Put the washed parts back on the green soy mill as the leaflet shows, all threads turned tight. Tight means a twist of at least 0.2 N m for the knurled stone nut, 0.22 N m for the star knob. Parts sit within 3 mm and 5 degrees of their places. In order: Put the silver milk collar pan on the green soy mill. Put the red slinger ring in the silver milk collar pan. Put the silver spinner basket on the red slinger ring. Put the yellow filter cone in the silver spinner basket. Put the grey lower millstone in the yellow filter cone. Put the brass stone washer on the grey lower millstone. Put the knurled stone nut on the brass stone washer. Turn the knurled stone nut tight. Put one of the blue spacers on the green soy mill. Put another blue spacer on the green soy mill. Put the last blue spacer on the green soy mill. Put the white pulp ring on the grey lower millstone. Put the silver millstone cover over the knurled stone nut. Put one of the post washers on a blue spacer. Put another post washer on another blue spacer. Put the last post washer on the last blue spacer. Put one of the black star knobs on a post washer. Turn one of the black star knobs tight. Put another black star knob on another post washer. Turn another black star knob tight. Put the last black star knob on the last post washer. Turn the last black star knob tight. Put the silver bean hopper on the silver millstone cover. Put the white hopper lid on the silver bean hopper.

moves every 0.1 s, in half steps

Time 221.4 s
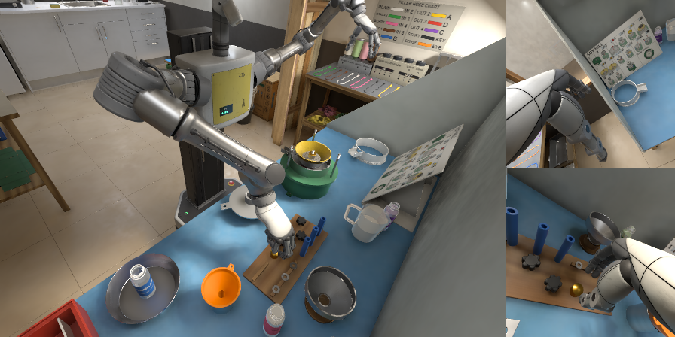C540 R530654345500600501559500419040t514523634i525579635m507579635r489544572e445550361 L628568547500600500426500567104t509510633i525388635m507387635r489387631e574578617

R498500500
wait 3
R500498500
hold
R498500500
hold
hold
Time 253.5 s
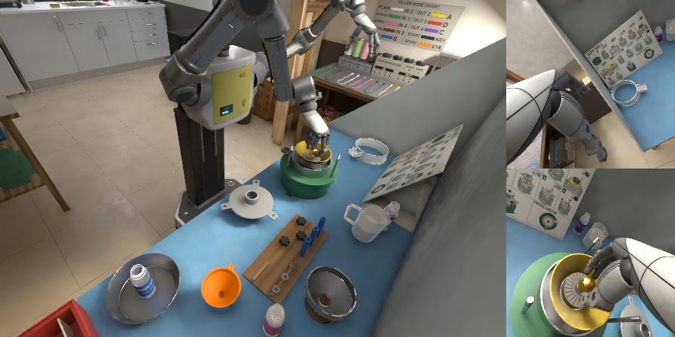C540 R568630433500600500556500417034t514525634i526575635m506576635r489544570e501512427 L628568547500600500426500567104t509510633i525388635m507387635r489387631e574577617

R498498498500436498500
R496498500500418500500e464518402
R494500499500410500500e457528391
R496500500502410500500
R496498500502426500500r500500501
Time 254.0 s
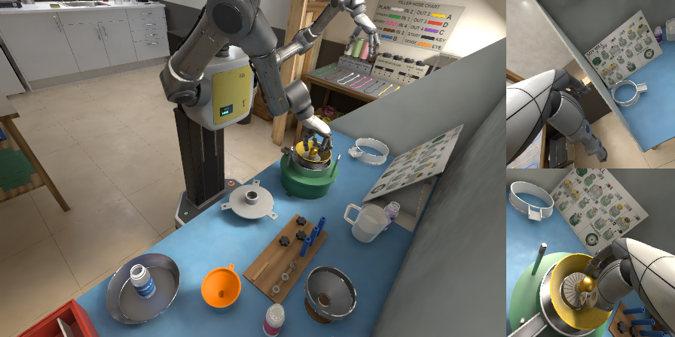C540 R568630433500600499598500479034t514525634i526575635m506576635r489543571e491517403 L628568547500600500426500567104t509510633i525388635m507387635r489387631e574577617

R496498500502448498500t500501500i500499500m500499500e478524445
R498498500502472498500t501504500i500496500m500496500
R498498500502490500500m500496500
Rt501504500i500496500m500496500
Rt500503500i500496500m500496500
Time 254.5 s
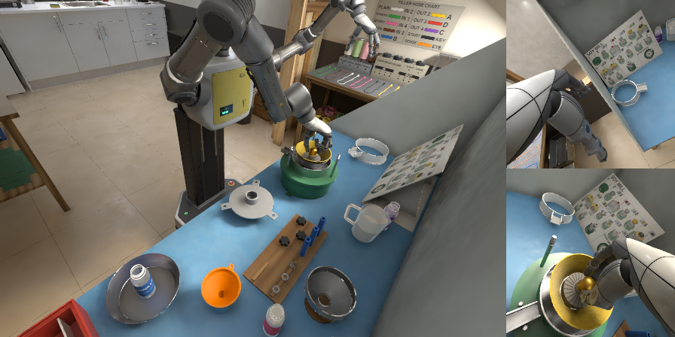C540 R568630434500600500600500497026t515529634i526571635m506571635r489543572e488520396 L628568547500600500426500567104t509510633i525388635m507387635r489387631e574577617

Rt500500501i500496500m500496500
Rt500498500i500496500m500496500
Ri500496500m500496500
Ri499500500m500495500
Rt500501500i499500500m501500500
Rt501513497i499494498m500496497r500500498
Rt502524493i498488496m500490495r500500497
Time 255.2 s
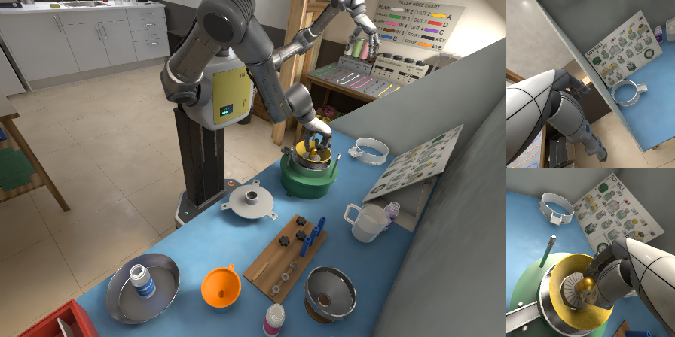C540 R568630433500600500600500497020t515531634i526566635m507566635r489544571e488520396 L628568547500600500426500567104t509510633i525388635m507387635r489387631e574577617

R496498500500502500500t502522493r500500497
R498498500500516498500t502521493i498488496r500500497
R498498502500534498500t502521493m499489495r500500497
R498498502500554500500t502524492i498487495r500500497
R498498500500570500500t502527491i498486495m499488495r500500497e539468587
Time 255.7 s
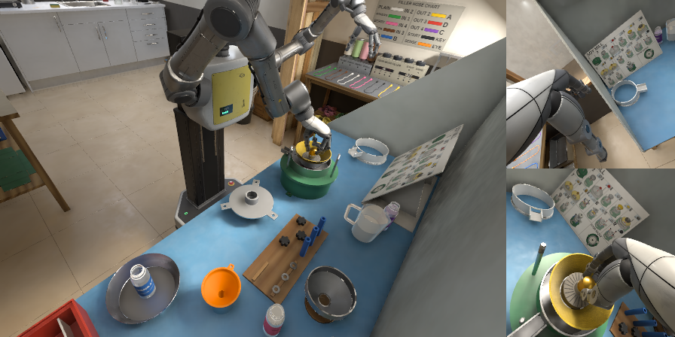C540 R568630433500600501594500466018t515531634i526566635m507565634r489544566e491518401 L628568547500600500426500567104t509510633i525388635m507387635r489387631e574577617

R498498500498576500500t503530489i497484494m499486494r500501497
R498496500498576500500t503530488r500501497
R498496500498572500500t503530489r500501497
R496498500498566500500t503530489e532490592
R498498500498562500500t503530488r500501498
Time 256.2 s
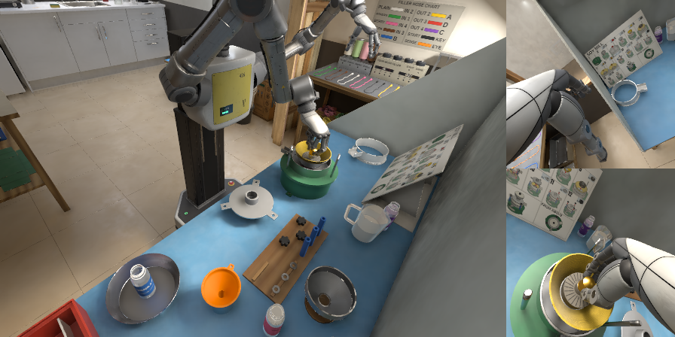C540 R568630433501600501554500416018t515531634i525565635m506565635r489545561e500512425 L628568547500600500426500567104t509510633i525388635m507387635r489387631e574577617

R496496500498560500500t503531488
R496496500498560500500t502530488r500502499
R496496500498560500500t502530488i498486495
R496496500500560500500t502530488i498487495e533530508
R496496500500560502500t502530488e534538482
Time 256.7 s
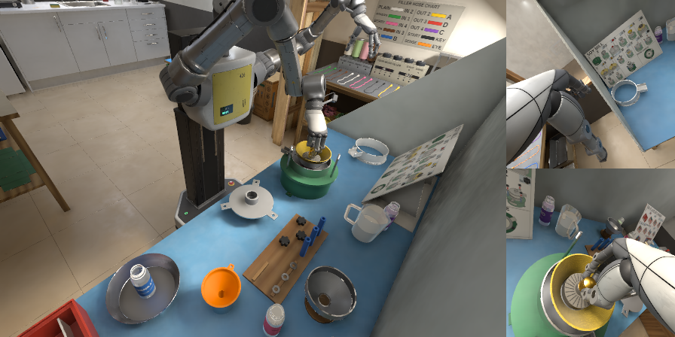C540 R568630433501600500502500400017t516532633i526563635m506566635r489547560e508516435 L628568547500600500426500567104t509510633i525388635m507387635r489387631e574577617

R494496499500560502500t502530488e535542478
R494496499500558500500t502529489m500485493e531542477
R494496499500544500500t502529489
R492496499500526500500t502529489m500484492
R490496501500514500500t502529489i497489496m499483492
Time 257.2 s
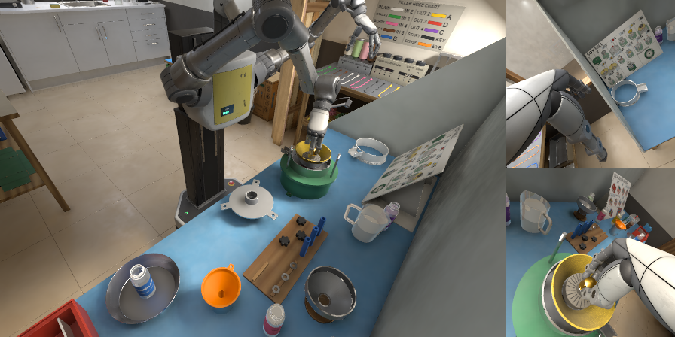C540 R569630433500600500464500407016t516533633i527562634m507568635r489547560e513523431 L628568547500600500426500567104t509510633i525388635m507387635r489387631e574577617

Rt502529489
Rt501528489m499482491
Rt501528489
Rt501521493i497492497m499486494
Rt500508498i499497499m499495498
Rt500499500i500501500m499500500
hold
Ri499501500m500501500
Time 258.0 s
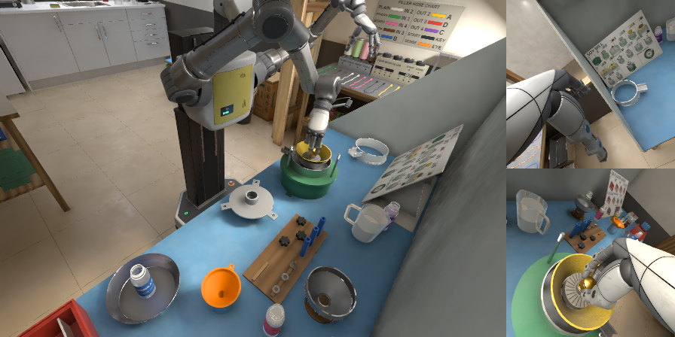C540 R568630433500600500463500407020t515531634i528565635m506569636r489547560e514523431 L628568547500600500426500567104t509510633i525388635m507387635r489387631e574577617

Rt500500499
Rt500499499i499500499m500503500
Rt499495500i500507499m500506500r500499503
Rt499494500i500510499r500497506
Rt499496501i498509500r500497507
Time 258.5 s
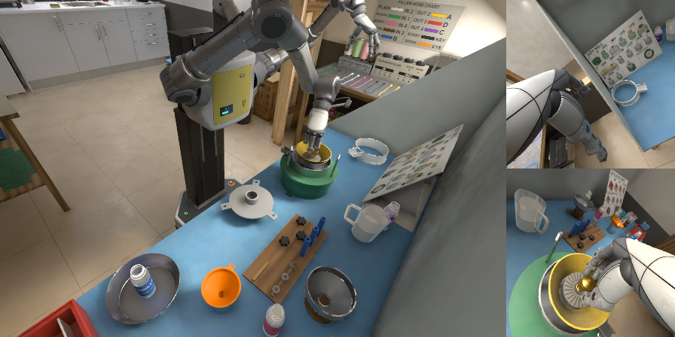C540 R568630434500600500462500407032t515526633i527572634m507574636r489545563e514523431 L628568547500600500426500567104t509510633i525388635m507387635r489387631e574577617

Rt500500501i498504501r500498507
Ri499500501r500499505
hold
Ri500499500r500500502
hold
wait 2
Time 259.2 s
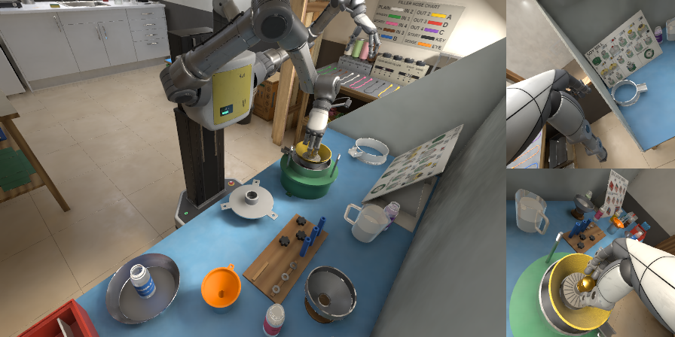C540 R568630433500600500463500407034t514526634i526576635m507575636r489543571e514523431 L628568547500600500426500567104t509510633i525388635m507387635r489387631e574577617

R498498500500496500500
R498498498500480500500
R498498498500460500500
R498498498500436500500
R496498498500422498500
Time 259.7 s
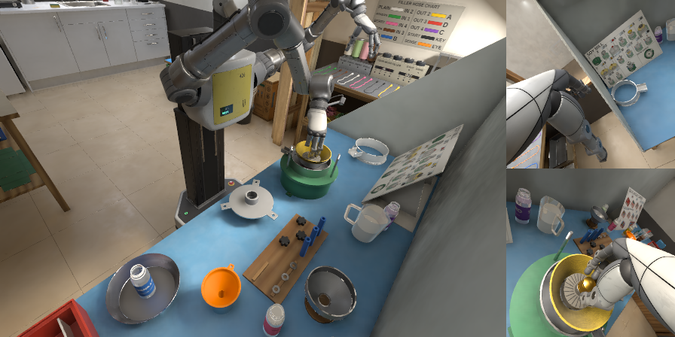C540 R568630433500600499491499400034t514526634i526576635m507575636r489543571e510521428 L628568547500600500426500567104t509510633i525388635m507387635r489387631e574577617

R496498498502430498500
R496498500502448500500t500502500i500498500m500497500
R498500500500470500500t501506500i500495500m500494500
Ri500495500
R498498502t500501500i500495500m500494500
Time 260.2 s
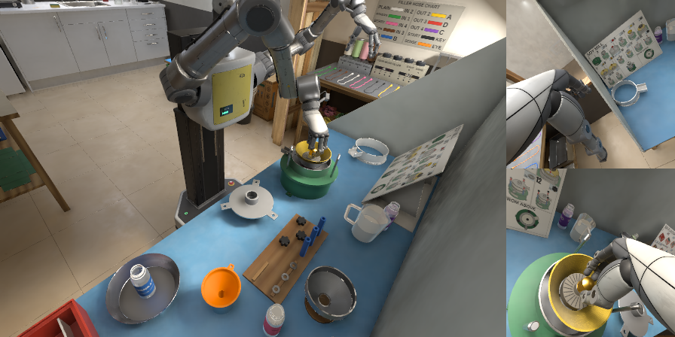C540 R568630433500600500532500405026t515528635i526571635m507570636r489543571e505518421 L628568547500600500426500567104t509510633i525388635m507387635r489387631e574577617

Ri500495500m500494500
Ri500495500m500494500
Ri500495500m500499499
Ri500494500
Rt500504500i500499500m500497499
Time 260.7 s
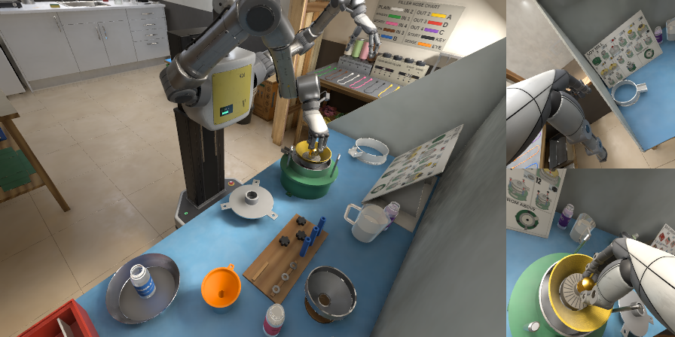C540 R568630433500600500531500405022t515528635i526565636m507566635r489543571e505518421 L628568547500600500426500567104t509510633i525388635m507387635r489387631e574577617

Rt501515496i499495497m500491497r500500498
Rt503527491i497489495m499486494r500500497
Rt503529489i497486494m499485493r500500497
R498498500500504500500t502524492i498488496m499487494r500500497
R498496498500520500500t502527490i498486495m500486493r500500497
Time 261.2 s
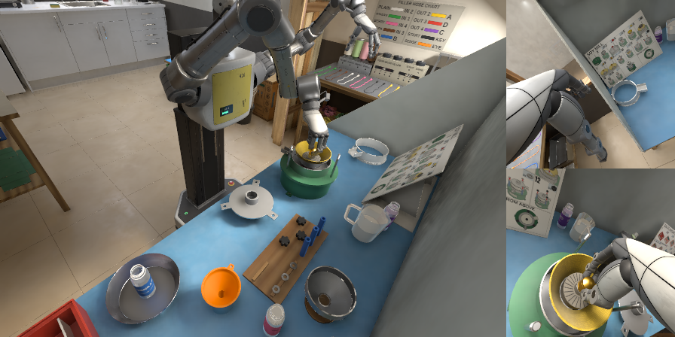C540 R568630433500600500529500404018t515531634i526565635m506565635r489543567e505518421 L628568547500600500426500567104t509510633i525388635m507387635r489387631e574577617

R498496498500538498500t503530489i497485495m500484493r500500497
R496498500500546498500t503532487r500500497
R496496500500548500500t503532488r500501497
R496496500500548500500t503532488m498483492r500501497
R496496502500550500500t503532488r500501497e525516529
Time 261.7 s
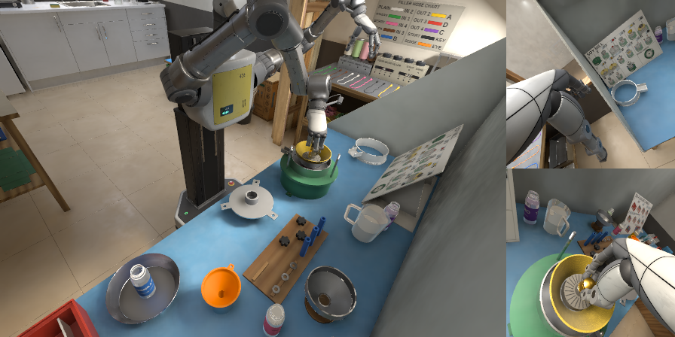C540 R568630433500600500487500401017t515530634i525562635m508566636r489544563e510521427 L628568547500600500426500567104t509510633i525388635m507387635r489387631e574577617

R494496501500550500500t503533487i498489495m497482491r500501498
R494496501500546500500t503532487
R494496501500536500500t503532487r500502499
R492496499500526500500t503531488m501481491e513520491
Rt502530489
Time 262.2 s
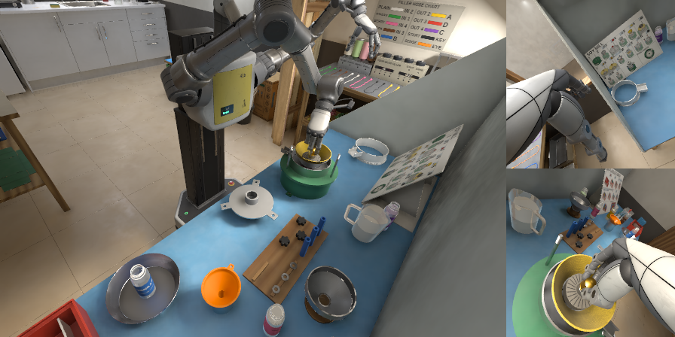C540 R569630433500600500456500410015t516532634i526560634m506566636r489547560e515525429 L628568547500600500426500567104t509510633i525388635m507387635r489387631e574577617

Rt502530488
R492496501500502500500t502530488i497491496
Rt502530488m498480490
Rt501523492i497493497m498484493
Rt500508498i499498499m500494498
Rt500499500i500501500m501500500
